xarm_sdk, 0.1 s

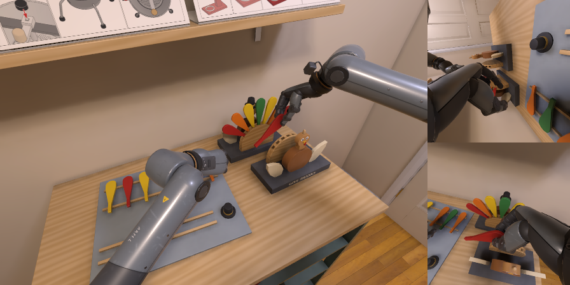R 640 -253 220, -16 44 -88, 98 -5 -20, 3, tips 17 35 123, 24 55 124, 6 55 124, -14 42 56. L 624 -9 142, 79 -16 -59, 26 96 9, 17, tips 17 -23 123, 26 -69 125, 6 -44 75, -13 -40 67. Camera 195 109 592, 73 -22 -64, -33 -94 -5
right.set_servo_cartesian([640.4, -253.0, 220.2, -167.3, -25.3, 81.8])
right.set_gripper_position(28)
right.move_thumb(16.8, 35.0, 123.2)
right.move_index(24.2, 54.8, 124.4)
right.move_middle(5.6, 54.5, 124.3)
right.move_ring(-13.5, 42.5, 56.4)
left.set_servo_cartesian([624.3, -9.1, 142.4, 171.5, 53.3, 157.9])
left.set_gripper_position(149)
left.move_thumb(17.1, -23.2, 123.3)
left.move_index(25.5, -69.0, 125.0)
left.move_middle(5.6, -44.0, 75.1)
left.move_ring(-13.1, -40.1, 66.5)

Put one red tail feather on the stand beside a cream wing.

right.set_servo_cartesian([651.6, -304.1, 220.8, -172.3, -25.2, 85.5])
right.set_gripper_position(1)
right.move_thumb(18.0, 46.9, 119.5)
right.move_index(23.2, 47.9, 121.6)
right.move_middle(5.6, 48.8, 121.5)
right.move_ring(-13.4, 42.5, 56.3)
left.set_servo_cartesian([642.2, -12.9, 129.0, 178.3, 47.9, 169.7])
left.set_gripper_position(147)
left.move_thumb(17.0, -23.3, 123.3)
left.move_index(25.7, -69.1, 125.0)
left.move_middle(5.6, -43.3, 75.2)
left.move_ring(-13.2, -40.2, 66.2)
